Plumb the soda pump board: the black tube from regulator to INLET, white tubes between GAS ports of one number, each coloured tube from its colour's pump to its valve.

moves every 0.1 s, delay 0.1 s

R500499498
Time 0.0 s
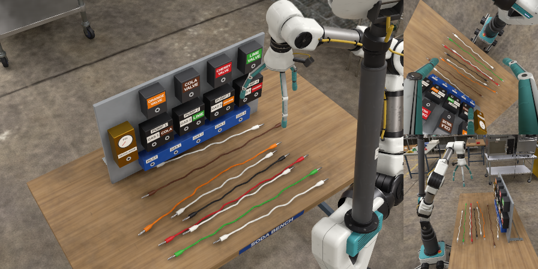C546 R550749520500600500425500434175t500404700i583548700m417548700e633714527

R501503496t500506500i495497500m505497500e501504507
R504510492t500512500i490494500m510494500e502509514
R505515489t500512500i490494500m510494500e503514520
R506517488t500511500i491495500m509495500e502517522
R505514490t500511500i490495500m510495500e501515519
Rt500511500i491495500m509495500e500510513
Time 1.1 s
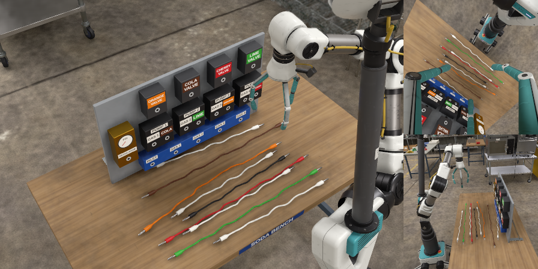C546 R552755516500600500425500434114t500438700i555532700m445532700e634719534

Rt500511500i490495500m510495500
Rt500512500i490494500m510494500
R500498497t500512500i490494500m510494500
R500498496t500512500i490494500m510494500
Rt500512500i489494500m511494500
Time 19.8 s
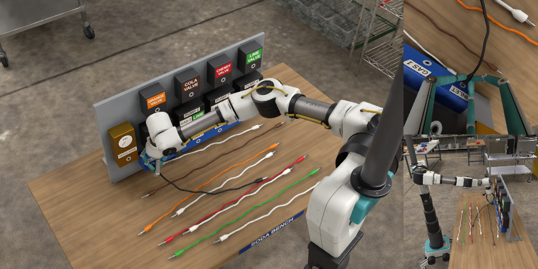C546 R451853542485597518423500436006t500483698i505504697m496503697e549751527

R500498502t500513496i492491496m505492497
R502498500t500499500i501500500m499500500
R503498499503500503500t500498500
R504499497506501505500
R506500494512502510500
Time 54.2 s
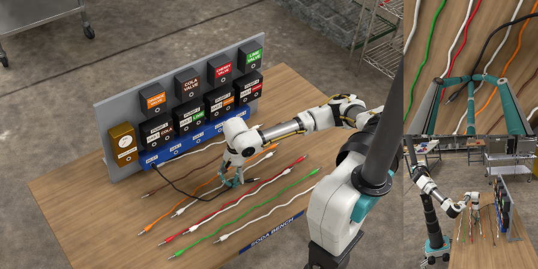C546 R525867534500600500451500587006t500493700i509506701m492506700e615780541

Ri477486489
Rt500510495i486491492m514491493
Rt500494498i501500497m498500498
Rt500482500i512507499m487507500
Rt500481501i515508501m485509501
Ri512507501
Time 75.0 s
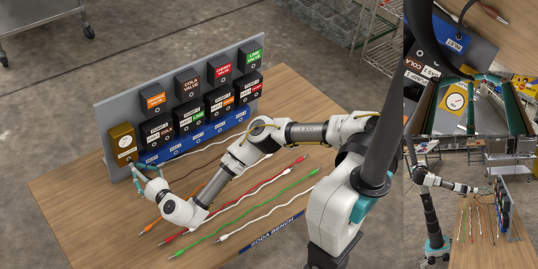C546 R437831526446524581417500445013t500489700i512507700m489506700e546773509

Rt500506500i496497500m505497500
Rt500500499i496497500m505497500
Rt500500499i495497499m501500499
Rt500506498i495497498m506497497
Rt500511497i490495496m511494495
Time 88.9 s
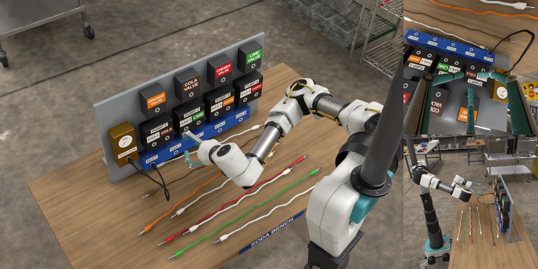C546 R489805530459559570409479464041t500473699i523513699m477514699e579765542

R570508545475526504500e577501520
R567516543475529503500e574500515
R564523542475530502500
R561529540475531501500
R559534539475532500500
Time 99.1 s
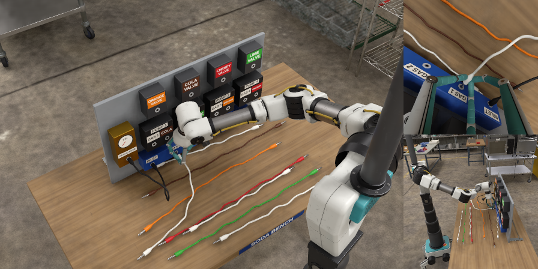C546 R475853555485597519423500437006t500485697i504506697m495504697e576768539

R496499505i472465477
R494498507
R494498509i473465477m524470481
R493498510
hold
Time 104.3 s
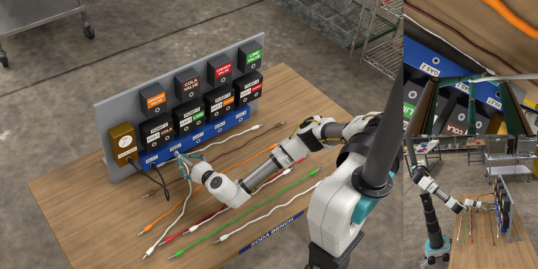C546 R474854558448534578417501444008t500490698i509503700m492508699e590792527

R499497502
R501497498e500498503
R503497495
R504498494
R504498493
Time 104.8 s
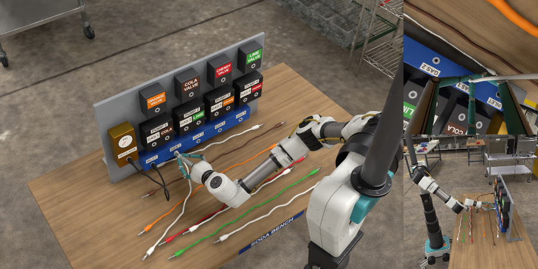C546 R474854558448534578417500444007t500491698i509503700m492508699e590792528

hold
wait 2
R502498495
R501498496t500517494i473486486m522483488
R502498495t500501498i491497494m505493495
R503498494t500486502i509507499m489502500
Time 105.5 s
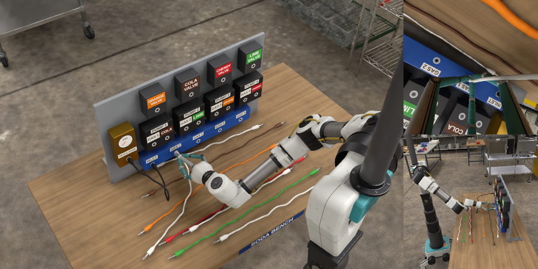C546 R475854557448534578417500444007t500491698i509503700m493508699e590792528

R507496488t500483502i514510499m484505501
R512492482t500484502i516511501m483507503
R519487469t500494500i508505500m492504501
R524480459499498499500t500499500i501501500m499501500e517501505
R525467449496493495500t500501500i499499500e521493513
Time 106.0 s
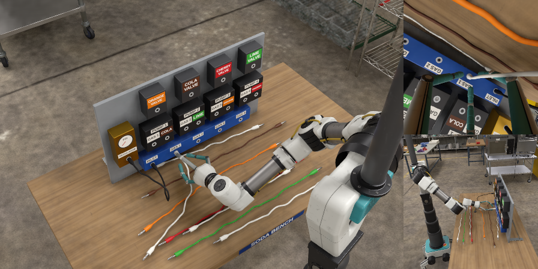C546 R478852552448534578417500444042t500472699i524514699m476513700e592793528

R522454443493487491500t500501500e521483522
R512443442490481485500e516472529
R501437443490476481500e505464531
R491438447491472478500e493457531
R485443449493469476500
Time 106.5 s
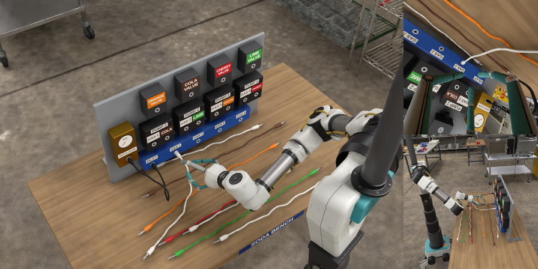C546 R484836531441549564428504430040t500473699i523513699m477513699e599786535

R481451450494468476500
R478459450496467476500
R476470450497466477500
R474480451499466477500
R473492452500465477500
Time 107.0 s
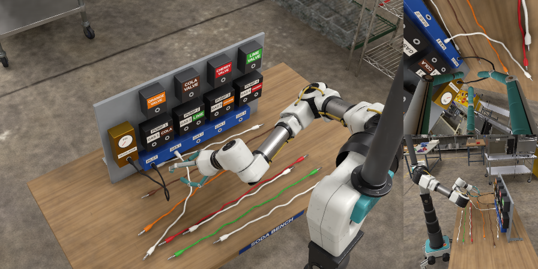C546 R476820510439572533467515407040t500474699i523513699m477513699e589769544

R473502453500465478500
R473512455501465478500
R474519456501465478500
R475526458502465478500
R475531459502465478500
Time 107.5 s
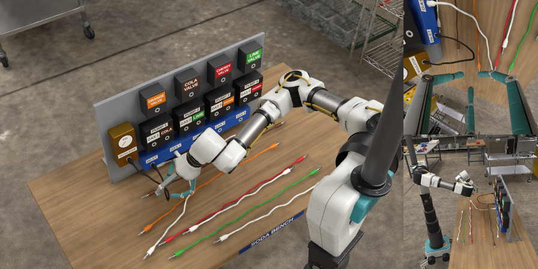C546 R465822491455589508518517403040t500474699i523513699m477513699e570755541

R475537460503466479500
R475542459504466479500
R476550459506467479500
R477555461507469480500
R481555466506474484500
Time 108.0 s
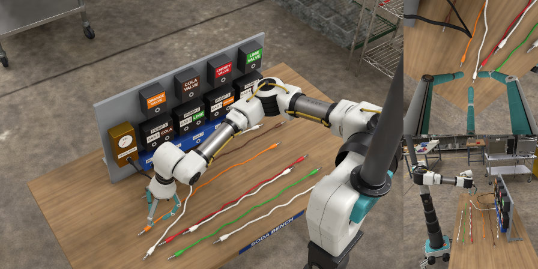C546 R457838475483598496563508423040t500474699i523513699m477513699e547751524

R485551473505480488500
R491542483504487493500
R495532490
R498520495
hold
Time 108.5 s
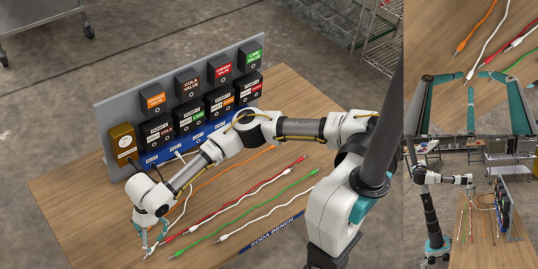C546 R452858466501600500582499443040t500474699i523513699m477513699e533758500

R501503499500500501500
R501500500
hold
hold
hold
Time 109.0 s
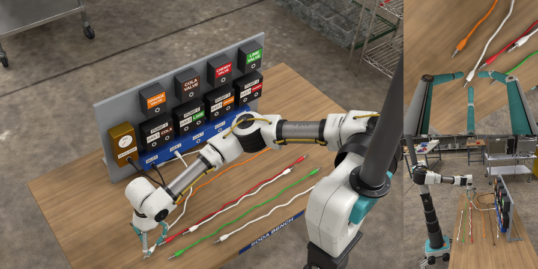C546 R451860465500600500582500443040t500474699i523513699m477513699e533760499

hold
R501499499e498497499
R502499499
hold
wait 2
R501504499t500503500i498499500m502499500
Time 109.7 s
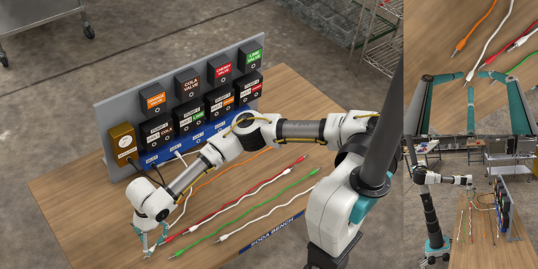C546 R452860465500600500582500443040t500474699i523513699m477513699e533759499

R503510498500499500500t500505500i497498500m504497500
R503515498t500505500i497498500
R502517498t500504500i497498500m504498500
R501516499
R501514500t500509497i488493496m512493496
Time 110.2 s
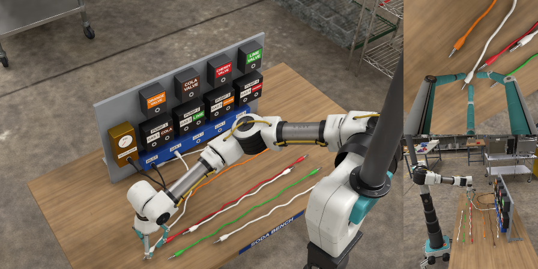C546 R452865465500600500583500444029t500480699i519511699m482510699e533761498

R501509499t500501500i500500501m501499500
Rt500497501i501501501m497501501
Rt500495502m494503502
Rm497501501
Rt500499500
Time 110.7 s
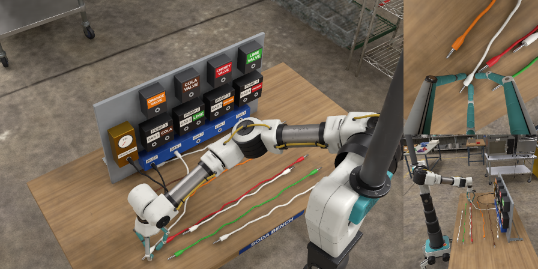C546 R452868465500600500583500444027t500480700i517510699m483510699e533763496

hold
Rt500503500i498499500m502499500
Rt500505500i497498500m504498500
Rt500505500i497498500
Rt500505500i497498500m504497500
Rt500500499i497498500m500499500
Rt500501499i500499500m501499499
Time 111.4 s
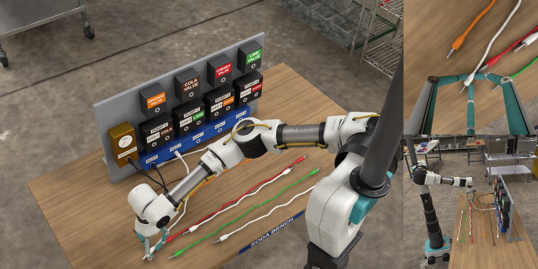C546 R452868465500600500583500444020t500484700i514508699m485509700e533763496

Rt500511496i490494496m512493495
Rt500520493i479488490m523486490
R501498499t500526490i471482486m528482487
R501490500t500526489i479482488m518483490
R501480503t500527489i482481490m514483492
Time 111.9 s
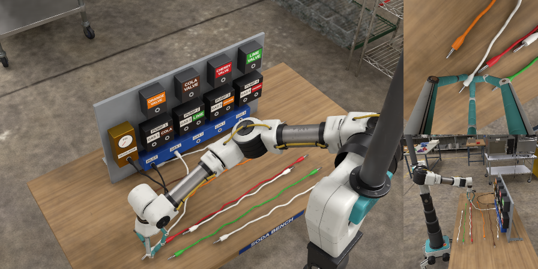C546 R452868465500600500583500444008t500486699i505507697m497507696e533763496

R502464509500503500500t500525490i483481490m513482492
R504452515500507500500i484480490m513481492e504473530
R506439523499516501500e509468541
R508433529498525502500i485479490m513481492e514466547
R509434533497533503500e519469548
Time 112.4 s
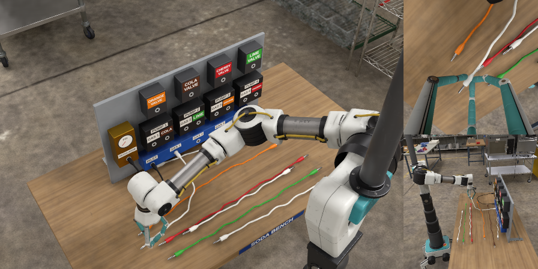C546 R453855469499600500579500438008t500485699i505507696m496506696e535756505

R510438535497537503500t500526490i486478490m512481492e523472546
R509444535497539504500e523477541
R509449535497540504500i487478491m510481493e523479537
R509455536498540504500
R510460537498540504500
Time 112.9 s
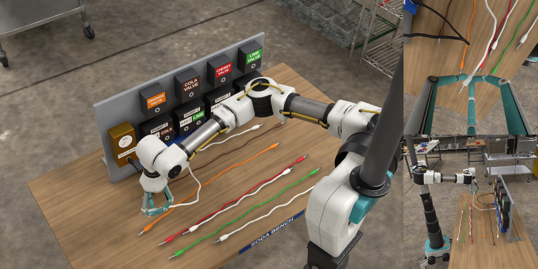C546 R457831482493600498541501409007t500484699i505505696m496505696e544745523

R511466540499540504500t500528489i488478491m509481493
R511472543499540505500
R511482547500540505500i489478491m508481493
R511491550501540505500
R510502552502540504500i490477492m507481494
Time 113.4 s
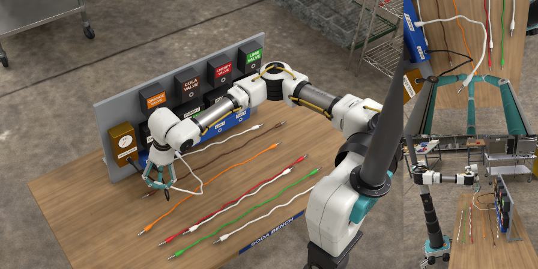C546 R461819499486599502488500401007t500484699i505505697m495505697e555741535

R508512554502540504500e521509514
R504522556502539504500i491478491m506481494e515512509
R500529557503537504500
R494530553503531503500
R490528547503524502500
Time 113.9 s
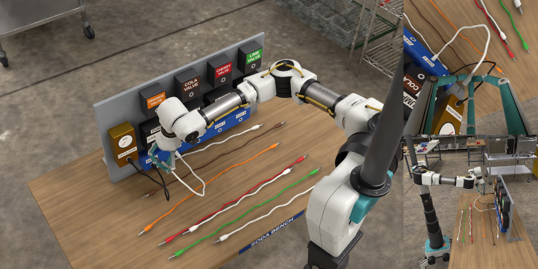C546 R464823522484598512439500421007t500483699i505504697m495504697e562744540

R488521537502515501500
R489514527
R492508516
Rt500530488i492479492m506481494
R498500502501500501500
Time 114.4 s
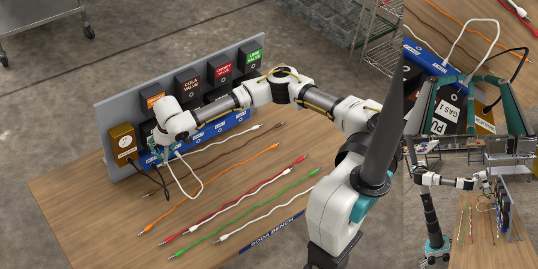C546 R460832537486598517423500436007t500483699i505504696m495504697e561748538

hold
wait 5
R500499498
hold
hold
R499495500498498498500
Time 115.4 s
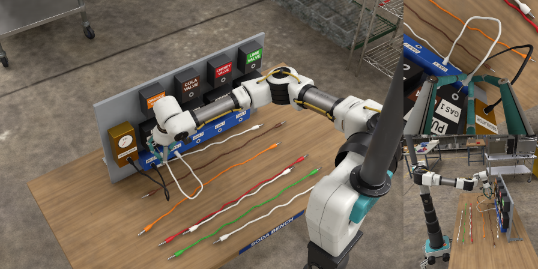C546 R459832538485597518423500436007t500483699i505504696m494504697e560749537

R497492502496496497500
R496491504496496497500
R495495505
R495497505
R495498505t500531487i492479493m505481495
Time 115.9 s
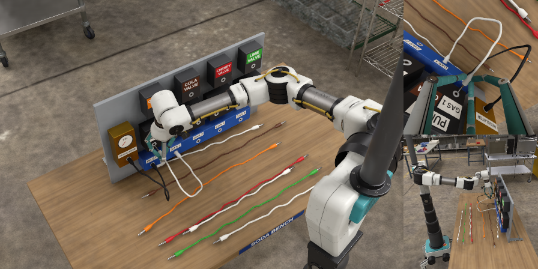C546 R458831539488598513426500433007t500483699i505504696m494504697e559747537

R496498504
R497498503
R499496502501500501500
R500494500502500501500
R500493499503500502500
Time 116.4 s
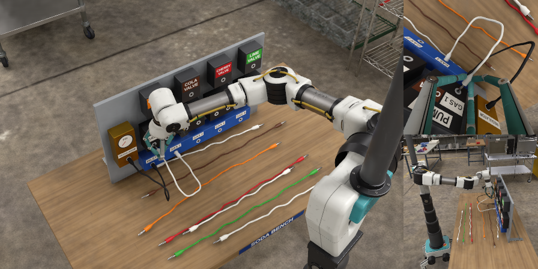C546 R457830541487598513426500433008t500484699i505505697m494504697e558747536

R500492499503500502500
R500491499503500503500
R499491500
R499493500502500502500
hold
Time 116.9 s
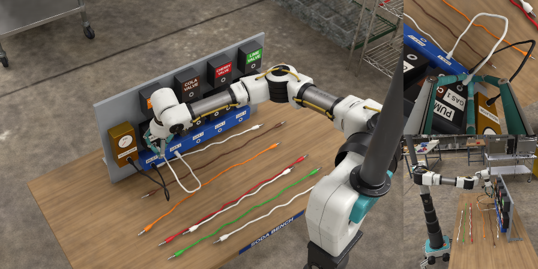C546 R457828542485597517426500433008t500483699i504505697m494504698e559746537

R500496498
hold
Ri494479493m507481493
hold
Rt500540481i493478493m509481493
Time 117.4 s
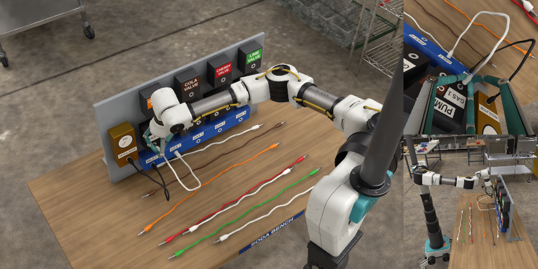C546 R457827542484597517426500433008t500483699i504505697m493503698e559746537

R500499499t500551471i478470482m524473482
R500501500t500552470i474467479m528470479
R499501501t500546475
R498501503i476466479
R496499505i476465479m526470480
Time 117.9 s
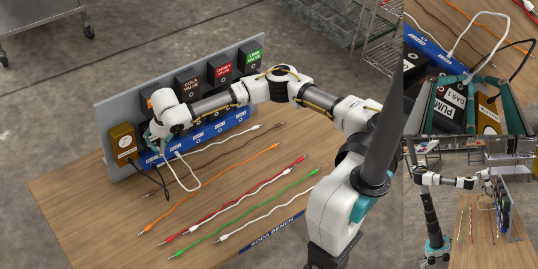C546 R456828542484597517426500433006t500485698i503505696m494504697e559746537

R495499507e495496497
R494498508
R494498509i477465480m524470482
R495498507
Ri477466480m523469482
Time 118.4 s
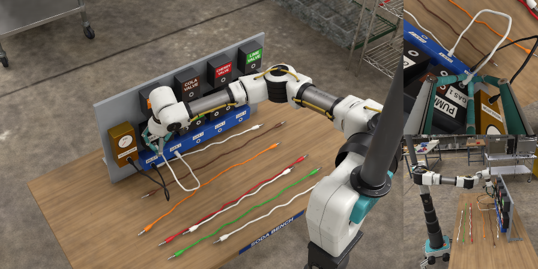C546 R455828544484597517426500433006t500484698i504504696m495503697e558746536

hold
hold
R500498501t500544478i474473482m525476484
R502499499502500501500t500521492i489488494m510488494
R503499498504500503500t500499500i500499500m500499500
R503499496507501506500t500498500i501500500m499500500
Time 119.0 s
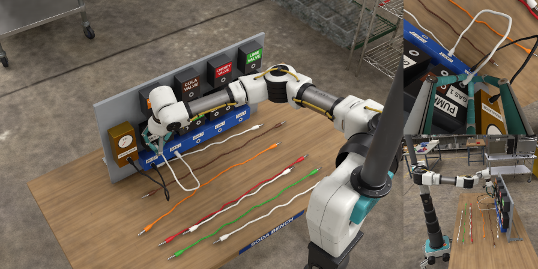C546 R455828544484597517426500433007t500484698i504505697m495504697e558745536

R505500494512502510500t500498500i501500500m499500500
R507501492516503514500
R509503490521504519500
R509504488524504522500m500499499
R510506486527504524500t500501500i501498499m500498499
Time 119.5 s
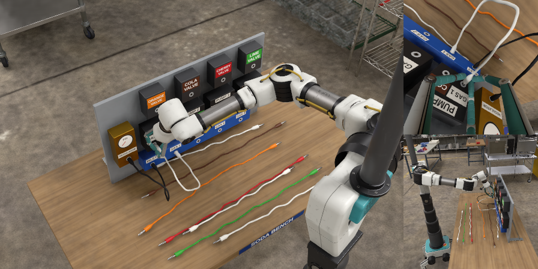C546 R456828544473590534423501436012t500481698i506507697m493506698e564749540

R510506486528504524500t500503500
R510507487529504524500t500504500e504535488
R509507488529504524500i500498500m502497499e499535483
R508507489528504522500i500498500m503496499e494534479
R507507490526504520500m503497499e492533477
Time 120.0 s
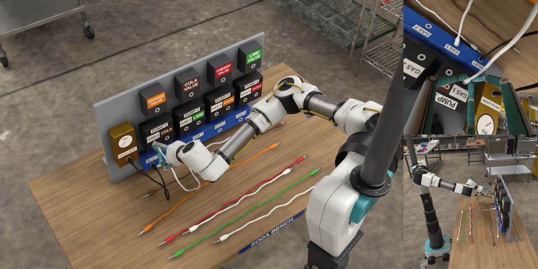C546 R458828542453559565420501441010t500485698i507506696m491506697e568761538

R505506491522503517500m504497498
R504504493518502514500
R503502495512502509500
R502500496507501505500i499498500
Rt500499500i501499500m499501500
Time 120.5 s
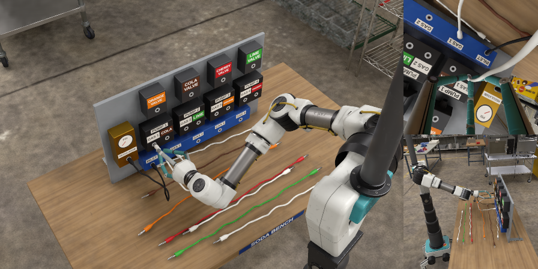C546 R459829540446527580417500444008t500485698i507506697m494503696e565772530

Ri506501501m494504502
Rt500498501i509502502m492505503
R500499499t500498501i508503502m493504503
Ri503503501
hold
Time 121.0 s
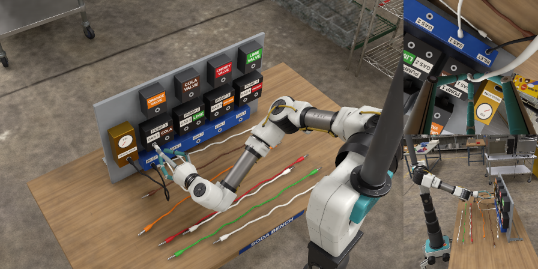C546 R460828540446524581417500444021t500483699i515507699m486508699e565773529

Rm499501500
R499499499
hold
hold
R500499499
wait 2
Rt500505500i496498500m504498500
R500499500
R499499500t500505500i496498500m504498500
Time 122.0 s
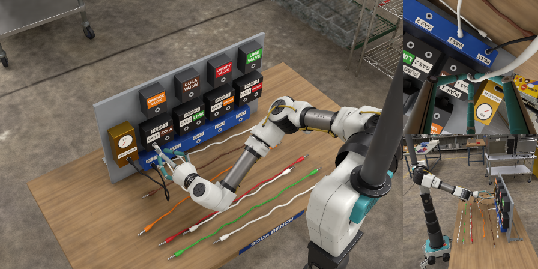C546 R459829540446524581417500444021t500484699i515509699m486509699e565773529

R499499501t500505500i496498500m504497500
Rt500505500i496498500m504498500
R499498500t500505500i496498500m504498500
R499498500t500501500i496498500m504498500
Rt500499500i496497500m500499500
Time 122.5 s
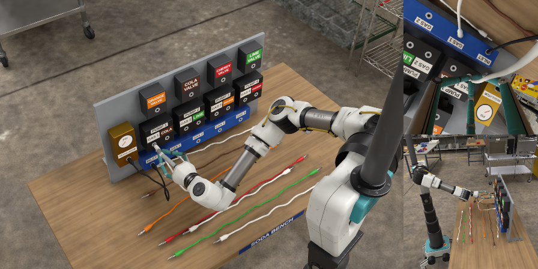C546 R459829541446524581417500444006t500492700i508505699m492505700e565773529

R499499500t500502499i499499499m501499499
Rt500509497i492495496m509495496
Rt500515495i484491493m517491493
Rt500518493i479488490m521488490
Rt500520492i476485488m524486488
R499499500t500524490i471482485m529483485
R498499501t500525489i470482484m530483484
R495499505
R493499508
R491499512m530483484
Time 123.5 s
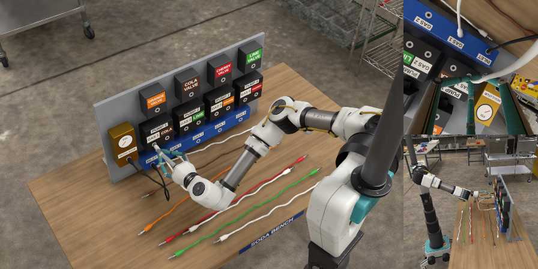C546 R459828541446524581417500444003t500493699i507505699m494504699e565773529

R489499515
R487499518t500521491i475485488m524486488
R485499521t500516494i481489492m518490493
R486500521t500510497i488494496m510494497e496493502
Rt500509498i490496497m508496498
